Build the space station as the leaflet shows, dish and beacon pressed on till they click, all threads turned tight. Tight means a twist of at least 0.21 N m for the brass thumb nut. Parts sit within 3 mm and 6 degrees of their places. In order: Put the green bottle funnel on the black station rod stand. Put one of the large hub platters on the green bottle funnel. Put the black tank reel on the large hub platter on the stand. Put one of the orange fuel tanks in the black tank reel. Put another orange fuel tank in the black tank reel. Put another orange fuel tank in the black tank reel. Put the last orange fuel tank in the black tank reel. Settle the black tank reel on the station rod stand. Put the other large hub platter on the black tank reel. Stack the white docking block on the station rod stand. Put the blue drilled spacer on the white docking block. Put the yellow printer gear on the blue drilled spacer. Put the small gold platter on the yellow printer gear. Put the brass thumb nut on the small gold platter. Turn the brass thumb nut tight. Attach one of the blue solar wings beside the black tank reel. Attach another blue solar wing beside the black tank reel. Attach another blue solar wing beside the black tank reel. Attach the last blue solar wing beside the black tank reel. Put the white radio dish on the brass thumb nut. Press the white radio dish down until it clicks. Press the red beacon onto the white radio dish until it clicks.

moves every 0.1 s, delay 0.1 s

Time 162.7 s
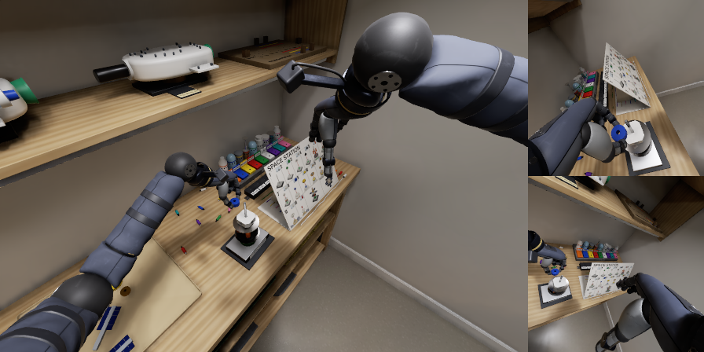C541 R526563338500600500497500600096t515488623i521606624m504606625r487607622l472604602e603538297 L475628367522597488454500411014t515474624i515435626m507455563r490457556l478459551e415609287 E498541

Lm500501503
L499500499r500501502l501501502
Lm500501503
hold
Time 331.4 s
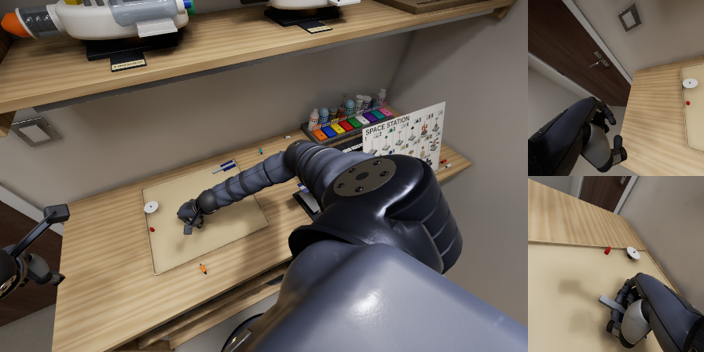C551 R430691341497600494408500538002t518534606i519557607m506543572r490540565l479539558e522601342 L390618278500600500591500459010t518471606i518435608m507457574r490460566l479460559e385588194 E449551

Rt500503499m500500497r500500497l501500497
Rm500500497
Rt500504498m500500497r500500497l500500498
Rm500500497r500501497l500500498e502504497
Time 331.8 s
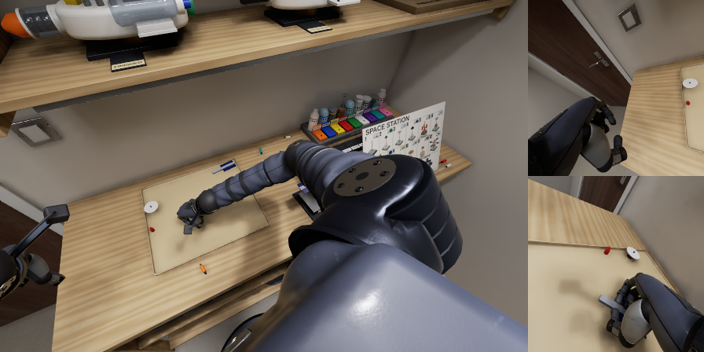C551 R430691341497600494408500538001t518534606i519557608m506543569r490540561l479539555e522601342 L390617278500600500591500459010t518471606i518435608m507457574r490460566l479460559e384588194 E449551

Re506510492
Rm500500497r500501498l500501498e508514489
Re508516488
Rm500501498r499501498e508516487
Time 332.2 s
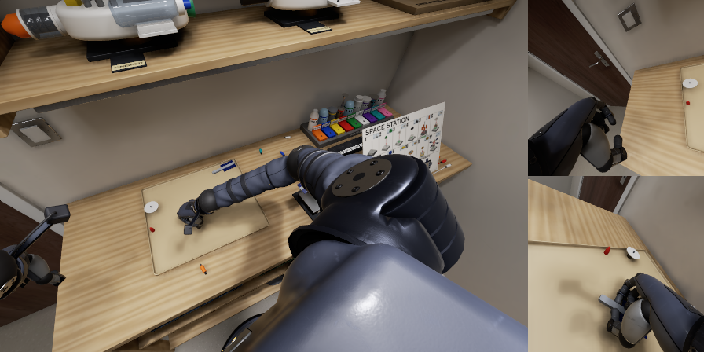C551 R430691341497600494408500538001t518534606i519557608m506544565r490541558l479540553e524604339 L390618278500600500591500459010t518471606i518435608m507457574r490460566l479460559e385588194 E449551

Re508516486
Rm500501499l500501499e506515486
hold
Rr500502499
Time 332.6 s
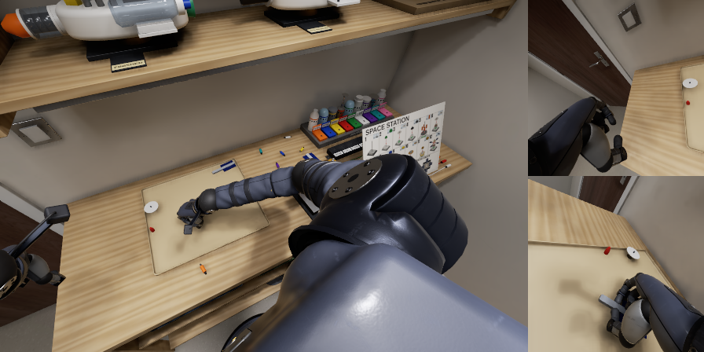C551 R430691341497600494408500538002t518534606i519557608m506544563r490542557l479540552e527610334 L390618278500600500591500459010t518471606i518435608m507457574r490460566l479460559e385588194 E449551

hold
hold
R502494500
R502485500
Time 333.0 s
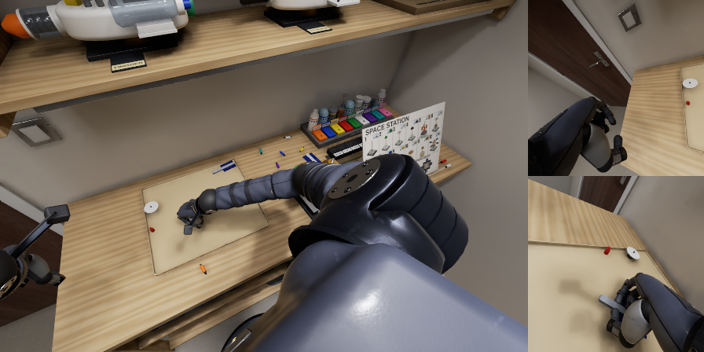C551 R429691341497600494408500538002t518534606i519557608m506545563r490543556l478541551e527611333 L390618278500600500591500459010t518471606i518435608m507457574r490460566l479460559e384588194 E449551

R504476503500504500500
R509473504500509500500
R518474508500516499500
R524476511500523499500
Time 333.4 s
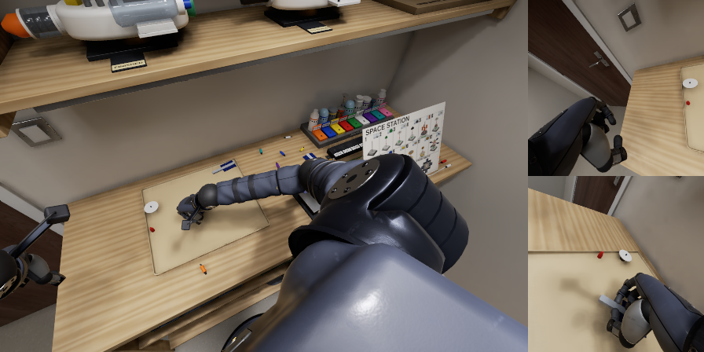C551 R432682342497600494410500544002t518534606i519557608m506545563r490543556l478541551e532609335 L390618278500600500591500459010t518471606i518435608m507457574r490460566l479460559e385588194 E449551

R529476513500528500500
R531476513500530500500
R532475512500530500500
R534474512500529500500t500503499i501494497l500501500
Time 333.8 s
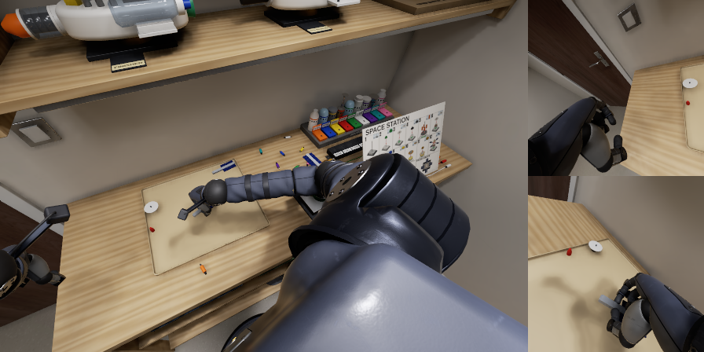C551 R443672347495600495434500575002t518534606i519557608m506545563r490543556l478541551e543610333 L390618278500600500591500459010t518471606i518435608m507457574r490460566l479460559e384588194 E449551

R536474510500529500500
R538474510500530499500e515495500
R540475509500530499500
R542477509500529499500
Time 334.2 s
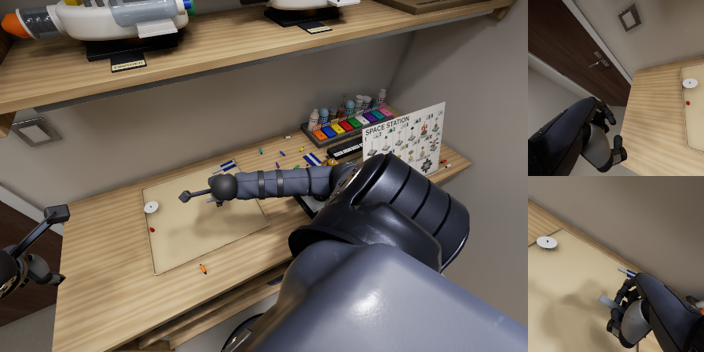C551 R459660352493600498472500596002t518534606i519557608m506545563r490543556l478542551e551608332 L390618278500600500591500459010t518471606i518435608m507457574r490460566l479460559e385588194 E449551

R545480508499529499500
R548482508499529499500
R550486506500527499500
R550489503500525499500e526486498
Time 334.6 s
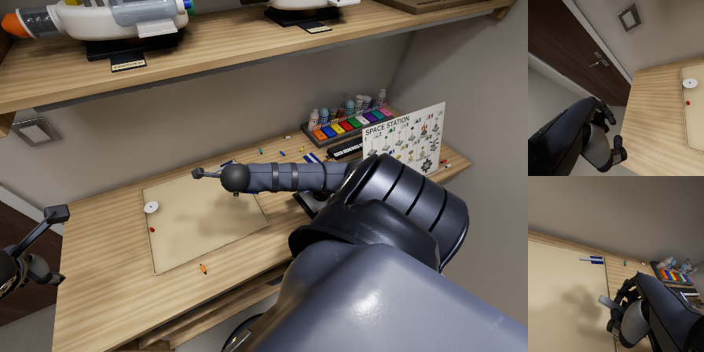C551 R478651356492600501515500599002t518534606i519557608m506545563r490543556l478542551e559606331 L390618278500600500591500459010t518471606i518435608m507457574r490460566l479460559e385588194 E449551

R551492499499522499500
R552494495499519499500
R552496492500517499500
R551497491500515499500
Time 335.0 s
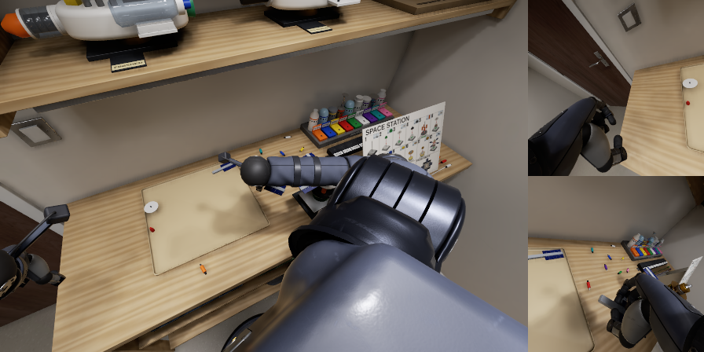C551 R500647356493600503547501588002t518534606i519557608m506545563r490543556l478542551e572598329 L390618278500600500591500459010t518471606i518435608m507457574r490460566l479460559e385588194 E449551

R550498489499513499500e535466492
R548499488499512500500e533466488
R548501487500511500500e534477474
R550502487500511499500e534490458
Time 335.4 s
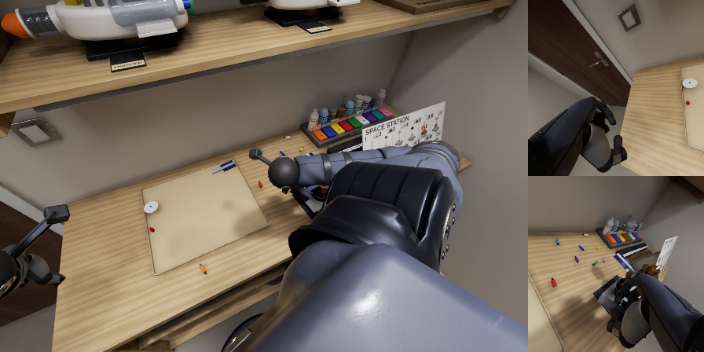C551 R522646352494600504564501577002t518534606i519557608m506545563r490543556l478542551e587584324 L390618278500600500591500459010t518471606i518435608m507457574r490460566l479460559e384588194 E449551

R552502488500512499500e533495448
R552502490500512499500e528503438
R548503493500511499500e519510436
R543505497500510499500e510514441
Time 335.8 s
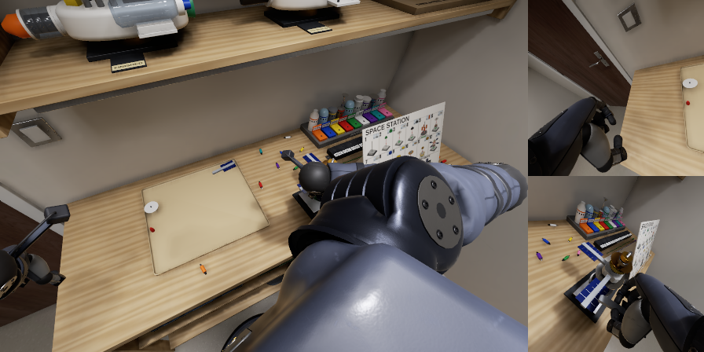C551 R543647347494600505576501565002t518534606i519557608m506545563r490543556l478542551e601582303 L390618278500600500591500459010t518471606i518435608m507457574r490460566l479460559e384588194 E449551

R537508503500509499500e501518452
R532511508501508499500e495521462
R523512512501507500500e491522476
R515512514500505500500e489521488
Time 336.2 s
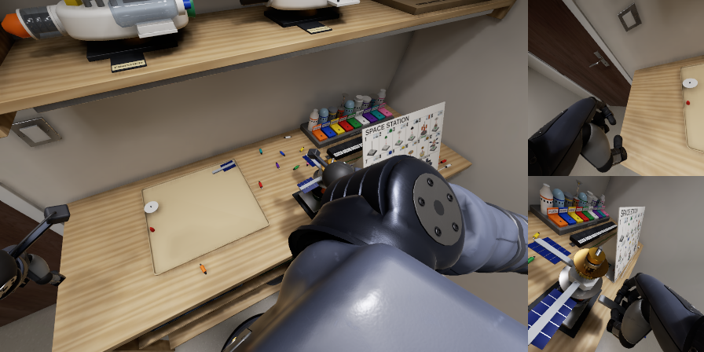C551 R560650348496600505584501554002t518534606i519557608m506545563r490543556l478542551e603589281 L390618278500600500591500459010t518471606i518435608m507457574r490460566l479460559e384588194 E449551

R507507510e492514496
R502503504
R500500500
hold
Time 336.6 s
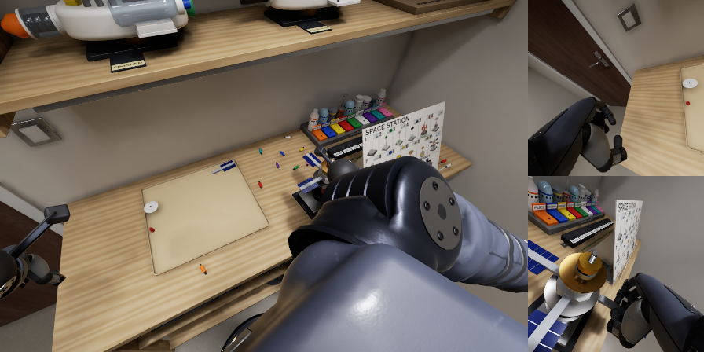C551 R564653352496600505587501550002t518534606i519557608m506545563r490543556l478542551e600595277 L390618278500600500591500459010t518471606i518435608m507457574r490460566l479460559e384588194 E449551

hold
hold
hold
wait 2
R499500501
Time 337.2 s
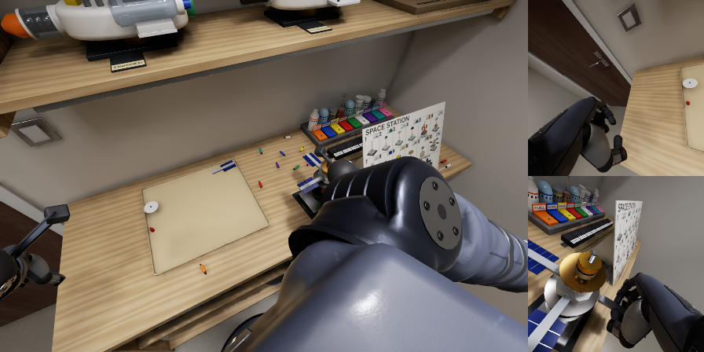C551 R564653352496600506587501550002t518534606i519557608m506545563r490543556l478542551e600595278 L390618278500600500591500459010t518471606i518435608m507457574r490460566l479460559e384588194 E449551

hold
hold
hold
L512500505500506500500
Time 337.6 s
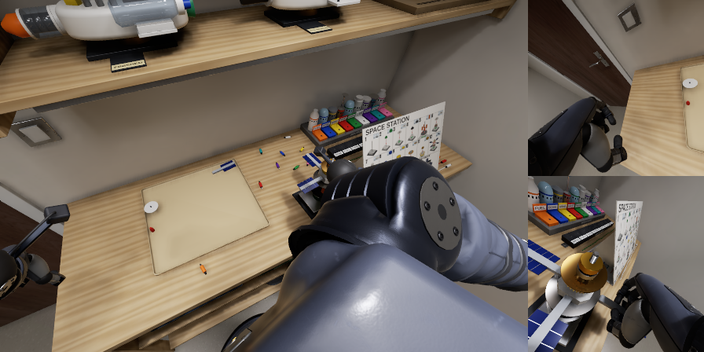C551 R564653352496600506587501550002t518534606i519557608m506545563r490543556l478542551e600595278 L390618278500600500591500459010t518471606i518435608m507457574r490460566l479460559e385588194 E449551

L525499510500513500500
L537498515500520500500
L544498519500524500500
L548499520500526500500e503500519
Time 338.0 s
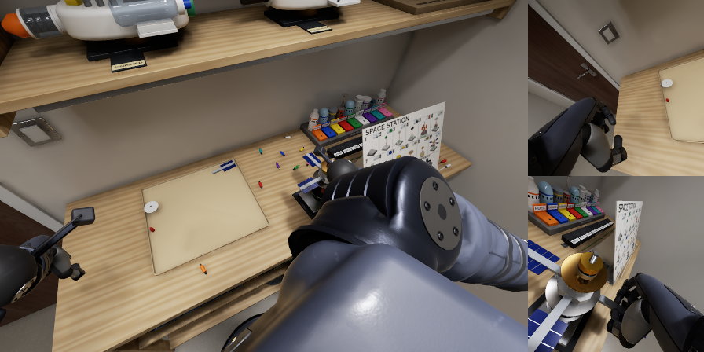C551 R564653352496600506587501550002t518534606i519557608m506545563r490543556l478542551e600595278 L401617283500600500580500440010t518471606i518435608m507457574r490460566l479460559e385589197 E449551

L549499520500527500500
L548498520500527499500
L548498520500526499500
L548498520500526500500
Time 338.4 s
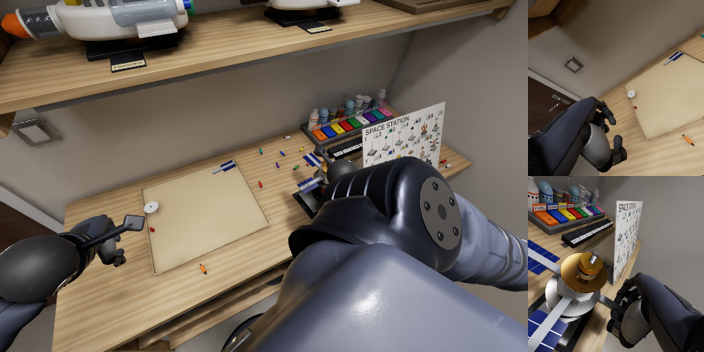C551 R564653352496600506587501550002t518534606i519557608m506545563r490543556l478542551e600595278 L422617292500600499550500414010t518471606i518435608m507457574r490460566l479460559e387589207 E449551

L549498520501526500500e508498527
L549499520501526499500e509495528
L548498520500526499500e512497529
L548498520500527500500e515497530
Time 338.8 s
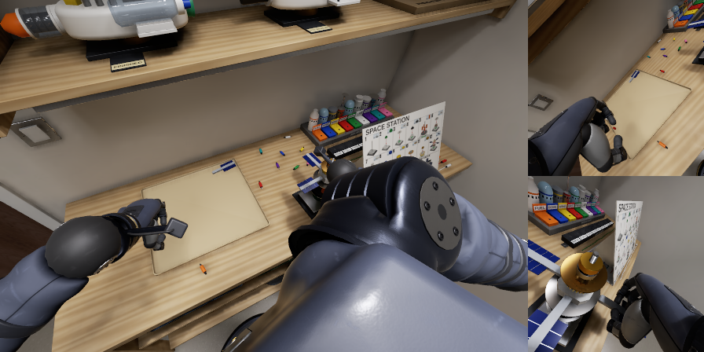C551 R564653352496600506587501550002t518534606i519557608m506545563r490543556l478542551e600595278 L444616301500600500513500401010t518471606i518435608m507457574r490460566l479460559e391589219 E449551

L548498520500526500500e516496531
L547499520500525499500e517495530
L544499519501524499500
L535498515501519499500
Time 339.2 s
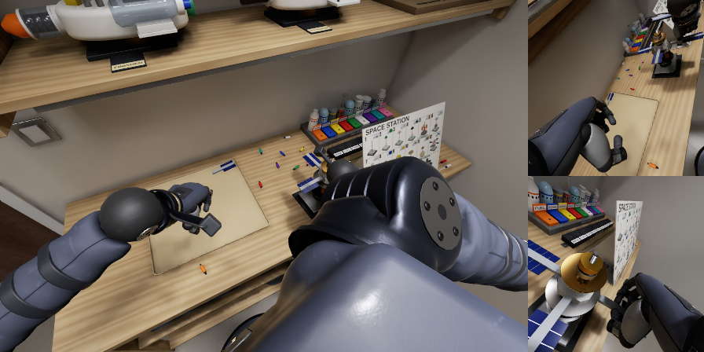C551 R564653352496600506587501550002t518534606i519557608m506545563r490543556l478542551e600596278 L464616310500600499475499403010t518471606i518435608m507457574r490460566l479460559e398587233 E449551

L524499510500514500500
R500499499 L512499504500507500500
hold
L499500499501500499500
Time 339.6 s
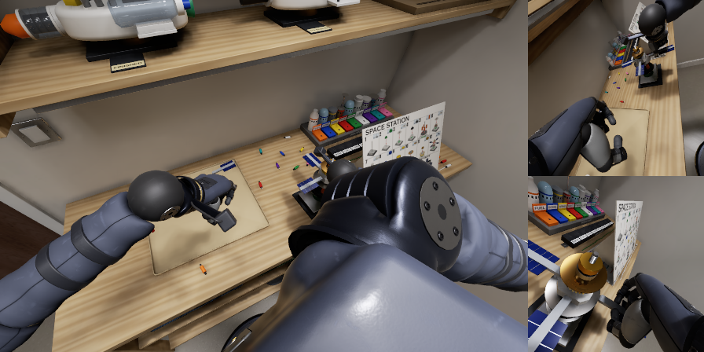C551 R564653352496600506587501550002t518534606i519557608m506545563r490543556l478542551e599595278 L473615313499600500458499409010t518471606i518435608m507457574r490460566l479460559e403585240 E449551

L499500500
hold
hold
R500499501501503497500
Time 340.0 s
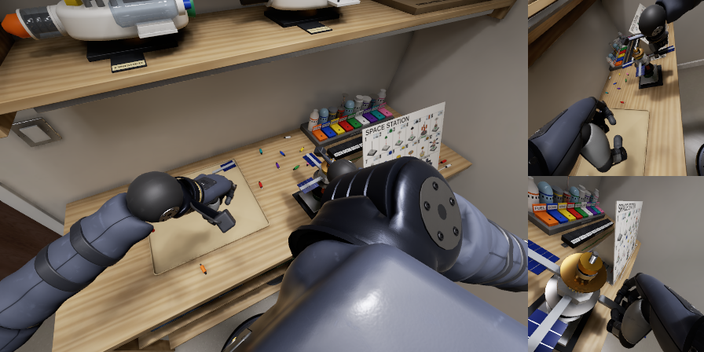C551 R564653352496600506587501550002t518534606i519557608m506545563r490543556l478542551e600595278 L473615313500600500458500409010t518471606i518435608m507457574r490460566l479460559e403586240 E449551

R499498501501505494500
R497498503501503495500
R496500506500501498500
R496500507
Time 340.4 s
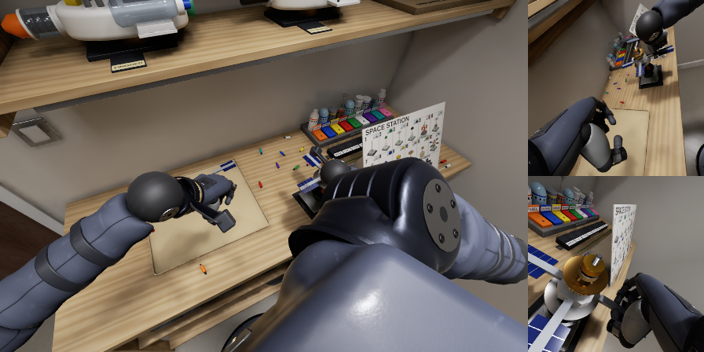C551 R564653353502600507589495546002t518534606i519557608m506545563r490543556l478542551e598597281 L473615313500600500458500409010t518471606i518435608m507457574r490460566l479460559e404586240 E449551

R496500506
R497500505
R497500505
hold
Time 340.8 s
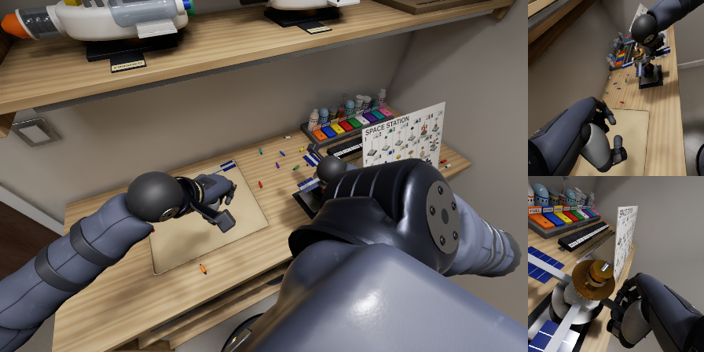C551 R562653356502600507589495546002t518534606i519557608m506545563r490543556l478542551e597599284 L473615313500600500458500409010t518471606i518435608m507457574r490460566l479460559e403586240 E449551

R499499501
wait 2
R500500500
hold
R498500503
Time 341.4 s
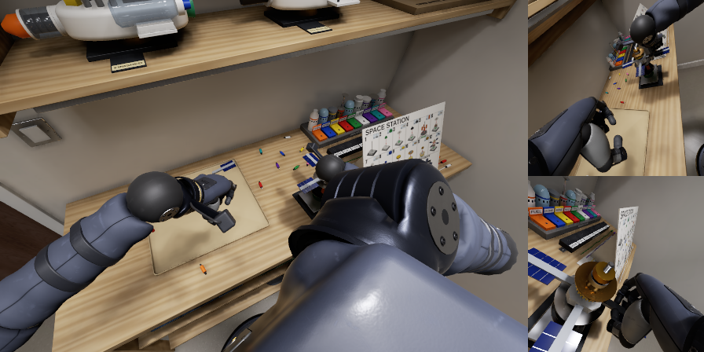C551 R562653356502600507589495546002t518534606i519557608m506545563r490543556l478542551e596599285 L473615313500600500458500409010t518471606i518435608m507457574r490460566l479460559e403586240 E449551

R496500506
R496500508500499500500
R496500508t501502499i500496497
Rt500501500i500499499
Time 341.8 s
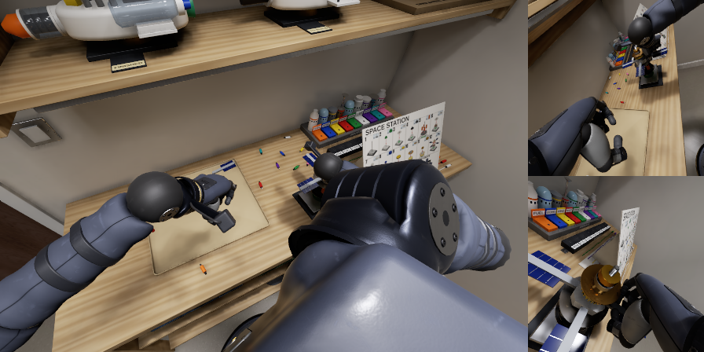C551 R561653358502600507588495546002t518534606i519557608m506545563r490543556l478542551e595600287 L473615313500600500458500409010t518471606i518435608m507457574r490460566l479460559e403586240 E449551

Rt500499500i500501500
Rt500498500i501502500
Rt500496501i500503500
Rt500495500i500504500
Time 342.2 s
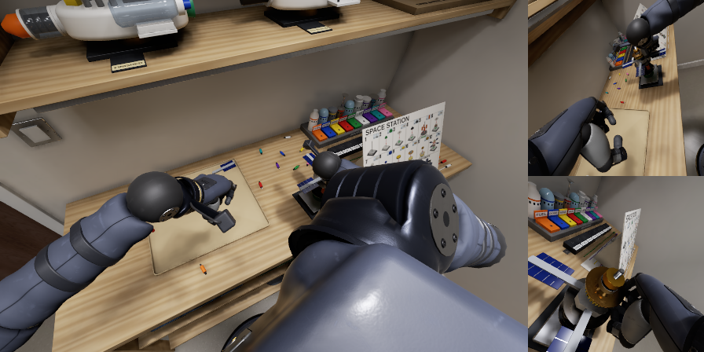C551 R560653360502600507588495547004t518533607i519558608m506545563r490543556l478542551e595600289 L473615313500600500458500409010t518471606i518435608m507457574r490460566l479460559e403586240 E449551

Ri499506500m500499505r500498504l501498503
Rt500499499m500498507r500499503l500499503
Ri499503500m500498508r500498507l500499504
Rm500500506r500499504l500499502
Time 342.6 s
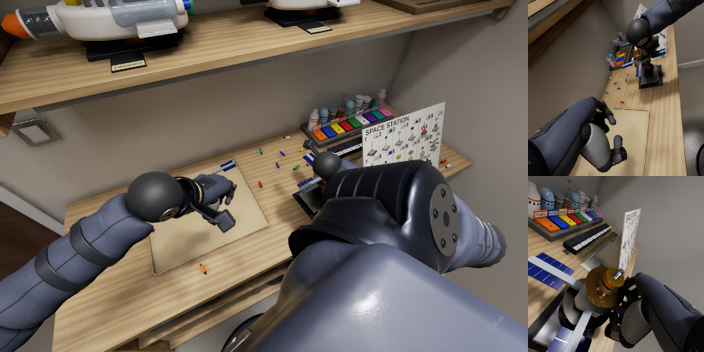C551 R560653359502600507588495547011t518528606i518564608m506543567r490542558l478541553e595600288 L473615313500600500458500409010t518471606i518435608m507457574r490460566l479460559e403586240 E449551

R500498500m500501504r500500504l501497504
R500492500r500500502l501498503e503495503
R500485500r500500502l501499503
R500482500m500500501r500500502
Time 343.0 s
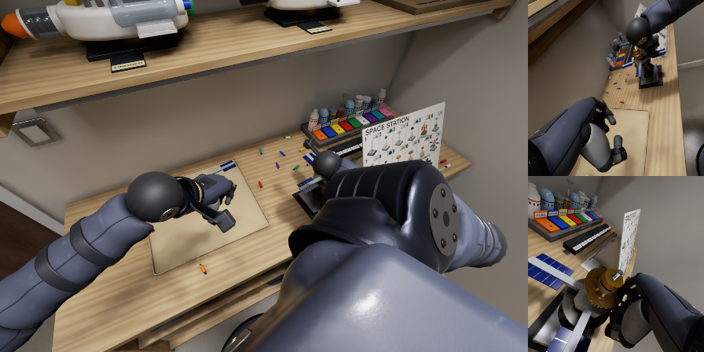C551 R560652360502600507588495547011t518529606i518565608m506544573r490541563l478538557e595600289 L473615313500600500458500409010t518471606i518435608m507457574r490460566l479460559e403586240 E449551

R499485500r500500502
R500491500r500499501l500501501
Rr500499501
hold
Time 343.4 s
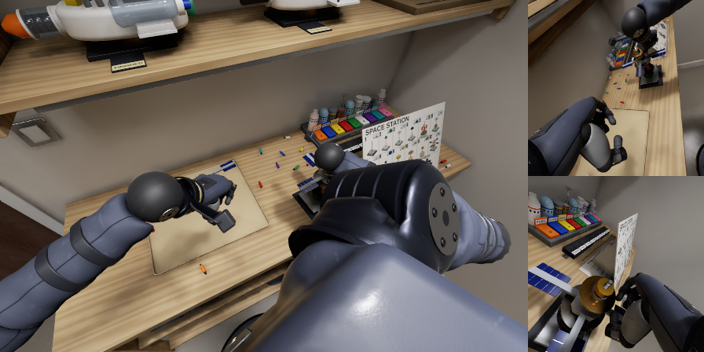C551 R560645360502600507588495547011t518529606i518565608m506543574r490541566l479539559e596599290 L473615313500600500458500409010t518471606i518435608m507457574r490460566l479460559e403586240 E449551

hold
R503491493
R505482487500499500500
R499479482500496500500e509490489
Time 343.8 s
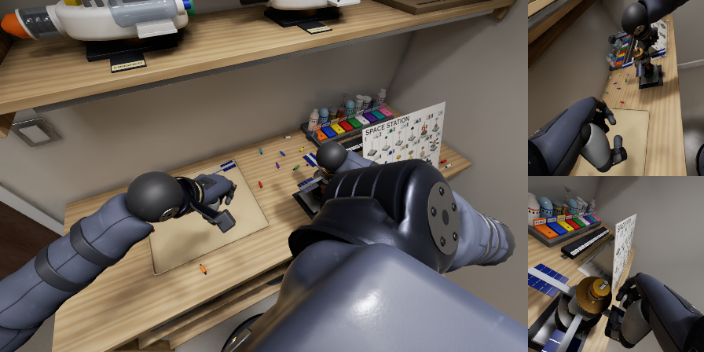C551 R561643358502600507588495547011t518529606i518565608m506543574r490540566l479539559e597598288 L473615313500600500458500409010t518471606i518435608m507457574r490460566l479460559e403586239 E449551

R490482481500491500500e509488492
R473494484499484500500e505492501
R459505488499478500500e500495512
R451510495499474500500e498496523
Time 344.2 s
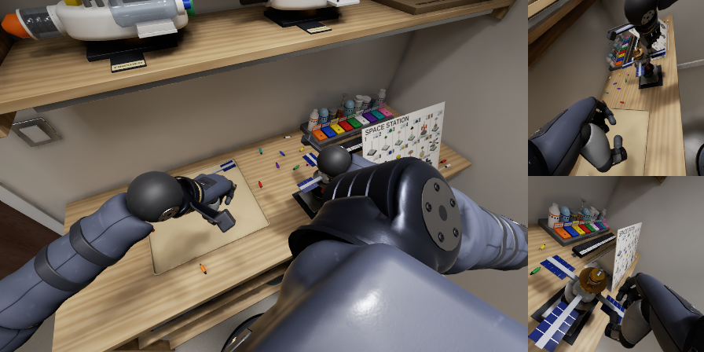C551 R553638351501600506578495562011t518529606i518565608m506543574r490540566l479539559e600594286 L473615313500600500458500409010t518471606i518435608m507457574r490460566l479460559e403586240 E449551

R451511501498471500500e497494529
R457510510498470500500e497491531
R463508518499470500500e498488530
R466507523499470500500e498486529
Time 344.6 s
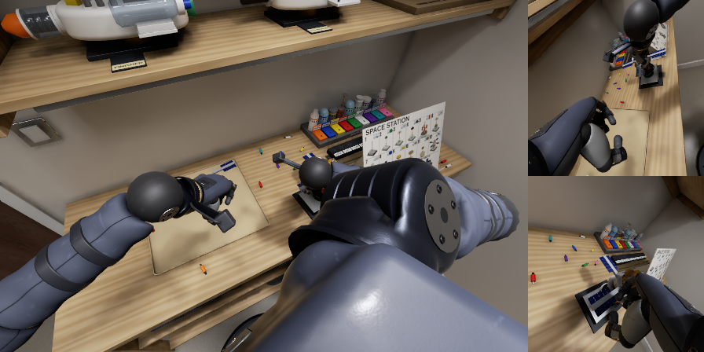C551 R536642351500600505550496586011t518529606i518565608m506543574r490540566l479539559e599591297 L473615313500600500458500409010t518471606i518435608m507457574r490460566l479460559e404585240 E449551

R468507526499469500500e496483529
R468508527499469500500e494482530
R468509527499470500500e492482531
R469510528499470500500e489480533
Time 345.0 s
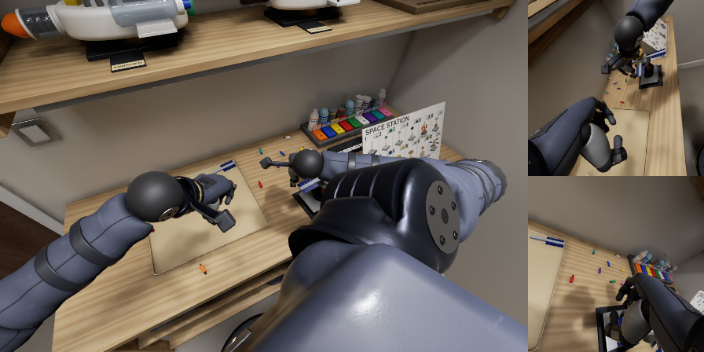C551 R520646363499600502502498600011t518529606i518565608m506544574r490540566l479539559e597584311 L473615313500600500458500409010t518471606i518435608m507457574r490460566l479460559e403585240 E449551

R470511528499470500500e487476535
R470511528499470500500e482473538
R472510528500472500500e478470539
R478507523500478500500e479473532
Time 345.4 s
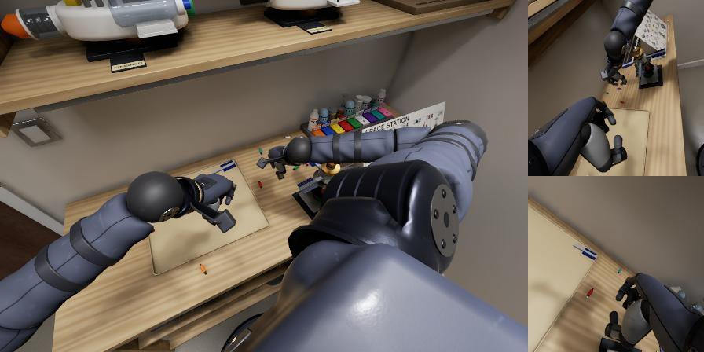C551 R507651374500600500458500591011t518529606i518565608m506544574r490540566l479539559e590574327 L473615313500600500458500409010t518471606i518435608m507457574r490460566l479460559e403586240 E449551

R485504517500484500500e483481522
R493501510500492501500e491489511
hold
R500500500
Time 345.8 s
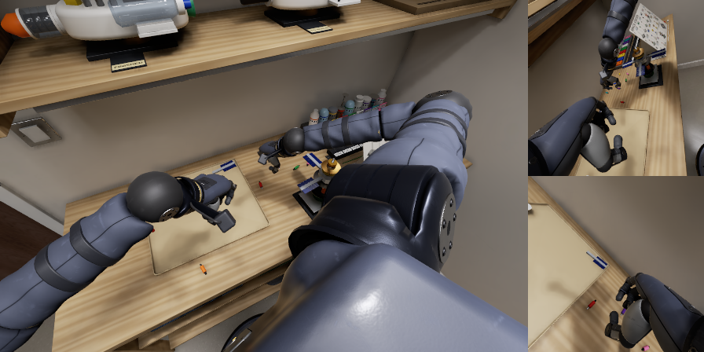C551 R502653380500600500441500581011t518529606i518565608m506544574r490540566l479539559e583565337 L473615313500600500458500409010t518471606i518435608m507457574r490460566l479460559e404586240 E449551

hold
hold
hold
R500504500e500504500 L500505500e500504501
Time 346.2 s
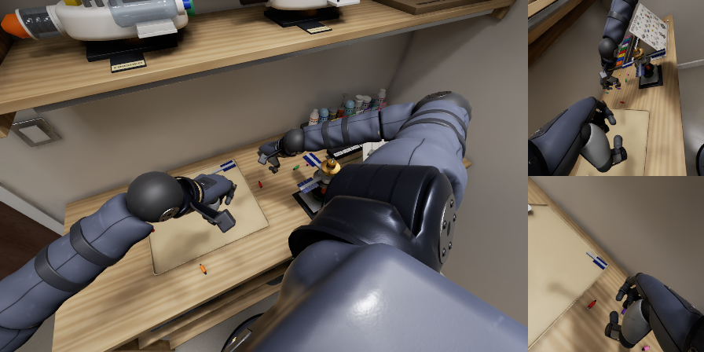C551 R501653380500600500442500581011t518529606i518565608m506544574r490540566l479539559e583566337 L473615313500600500458500409010t518471606i518435608m507457574r490460566l479460559e403586240 E449551

R500512499e500512500 L500513499e500513501
R500521500e500521500 L500520499e500521500
R499525501e500526499 L500525500e500524500
R499526500e500527499 L500526501e501524499
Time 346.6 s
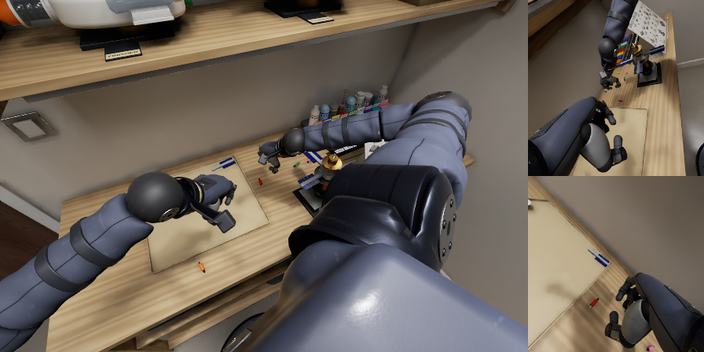C551 R501653380500600500442500581011t518529606i518565608m506544574r490540566l479539559e583565337 L473615313500600500458500409010t518471606i518435608m507457574r490460566l479460559e403584240 E449551

R500524500e500524499 L500524500e501522499
R500519500e500519500 L500519499e500519500
R500511499e500510502 L500511499e499515502
Re500502502
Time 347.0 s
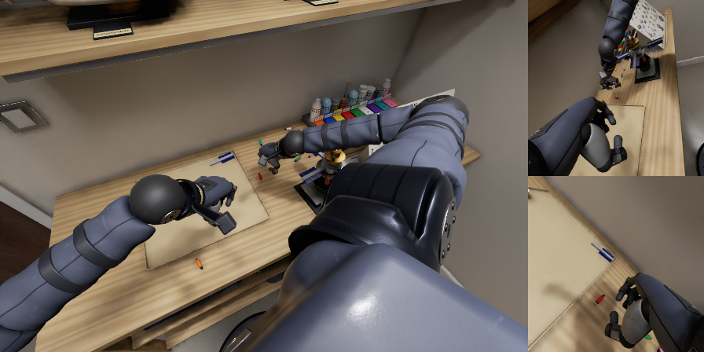C551 R501654380500600500442500581011t518529606i518565608m506544574r490540566l479539559e583566337 L473616313500600500458500409010t518471606i518435608m507457574r490460566l479460559e404585239 E449551

hold
hold
L500501499
hold
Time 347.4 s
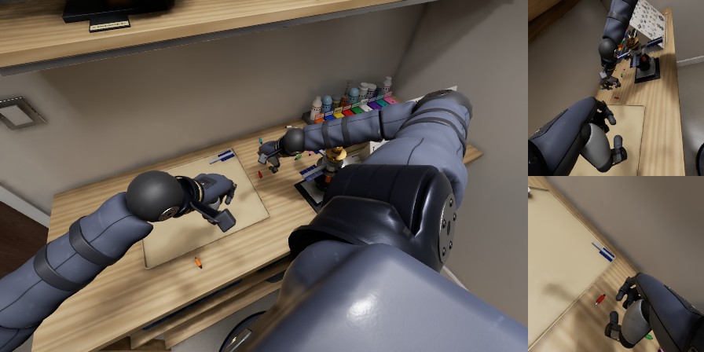C551 R501652380500600500442500581011t518529606i518565608m506544574r490540566l479539559e583565337 L473615313500600500458500409010t518471606i518435608m507457574r490460566l479460559e403585240 E449551

Rt500500501i500501501
Rt500495508i498508509
R500500500t501481517i497523517
Rt498467516i497531514
Rt500468509i500530505
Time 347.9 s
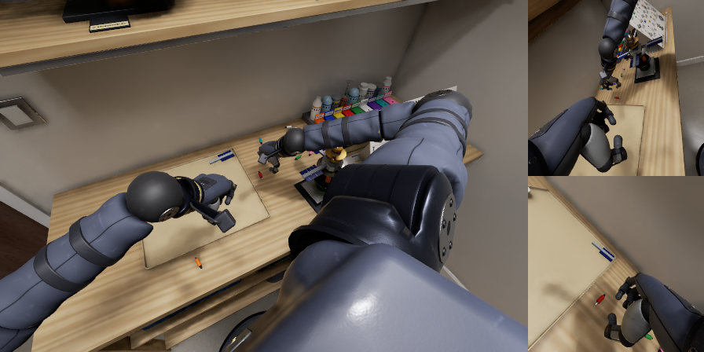C551 R501652380500600500442500581022t518522615i516575619m506544574r490540566l479539559e583565337 L473615313500600500458500409010t518471606i518435608m507457574r490460566l479460559e403585240 E449551

Rt498477501i501518499
Rt498489498
hold
hold
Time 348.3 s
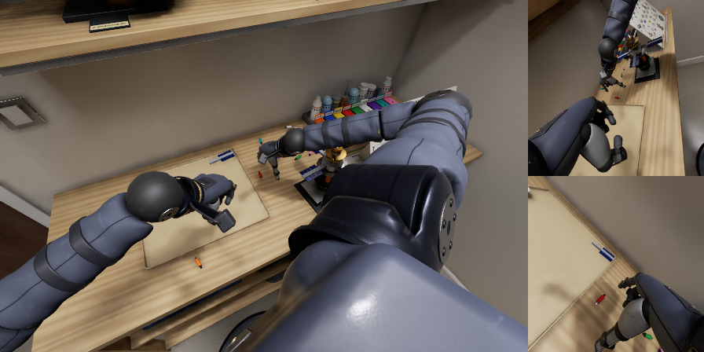C551 R501652380500600500442500581071t516489623i515606624m506544574r490540566l479539559e583565337 L473615313500600500458500409010t518471606i518435608m507457574r490460566l479460559e403585240 E449551

R492501505t499511501i499493502e497514499
R483502510t500517502i500488502
R473503516t500516501i500488501
R466505519500501499500t500512500i500488500
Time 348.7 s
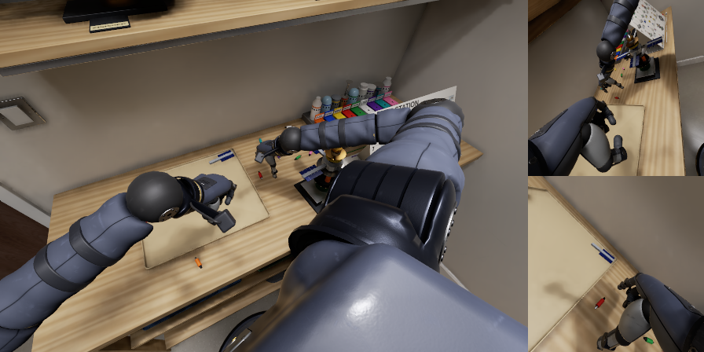C551 R499653382500600500442500581064t515494624i515602625m506544574r490540566l479539559e581571337 L473615313500600500458500409010t518471606i518435608m507457574r490460566l479460559e403585240 E449551

R460505522t500512500i500489500
R457505523501501500500t500514500i500488500
R457504523501501501500t500513500i500489500
R458504522501501501500t500510500i500489500
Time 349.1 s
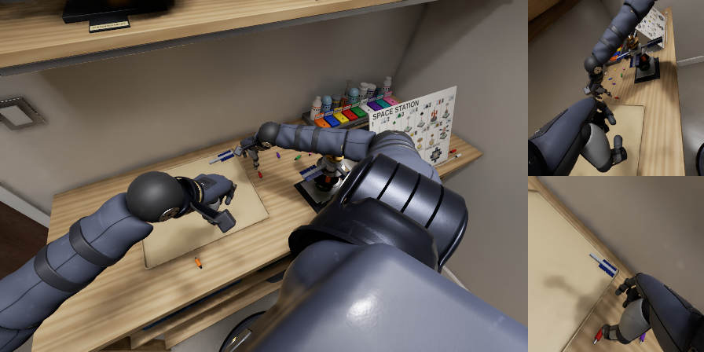C551 R482656391501600499443501582035t515513625i515584626m506544574r490540566l479539559e567591337 L473615313500600500458500409010t518471606i518435608m507457574r490460566l479460559e403585240 E449551

R459504523t500508500i500488500
R459505523501501500500t500508500i500488500
R460505522501502500500t500502499i500495499m500500499r500500499
R463505521t500500499i500498500m499500500r500501500
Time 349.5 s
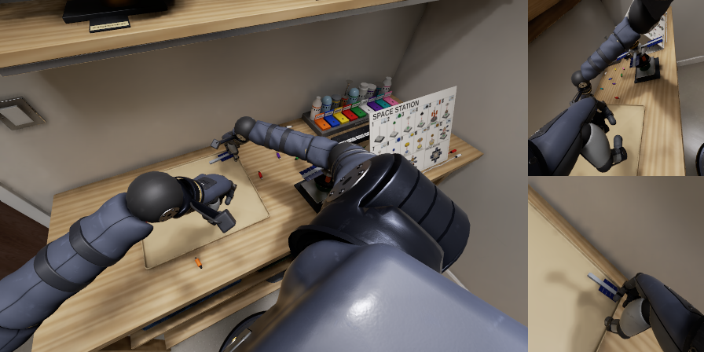C551 R464658401500600500443501582017t515525625i515569626m507544574r490540566l479539559e546601340 L473615313500600500458500409010t518471606i518435608m507457574r490460566l479460559e403585240 E449551

R470503517t500501500i500497500r500501500
R479502512t501506499i501493499m500500499r500500499l500500499
R489501507t500499501i500498500m500500501r500499500l501500500
Rt500501500i500498500m500500501
